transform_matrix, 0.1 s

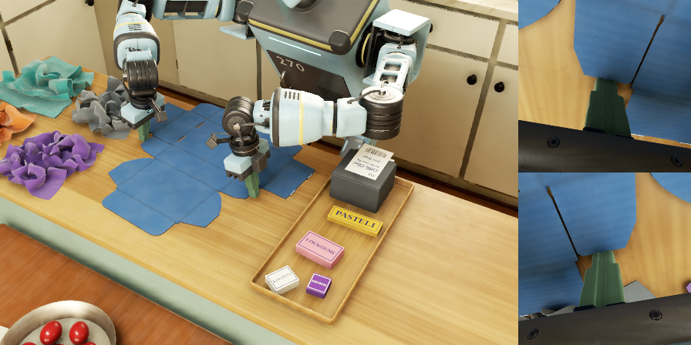R 571 -212 14, -1 -17 -99, 100 0 -1, 0. L 573 158 14, -1 17 -99, -100 -1 0, 0. Base. Camera 1413 816 987, -60 -46 -65, -60 80 -1
right matrix: 0.002 1.000 -0.013 0.571 0.985 -0.004 -0.170 -0.212 -0.170 -0.012 -0.985 0.014; gripper: 0.000
left matrix: 0.011 -1.000 -0.007 0.573 -0.986 -0.012 0.169 0.158 -0.169 0.005 -0.986 0.014; gripper: 0.000
base: 0.000 0.000 0.000

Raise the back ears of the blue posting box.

right matrix: -0.007 1.000 -0.014 0.571 0.991 0.005 -0.131 -0.201 -0.131 -0.015 -0.991 0.027
left matrix: 0.003 -1.000 -0.003 0.571 -0.991 -0.003 0.131 0.147 -0.131 0.002 -0.991 0.028
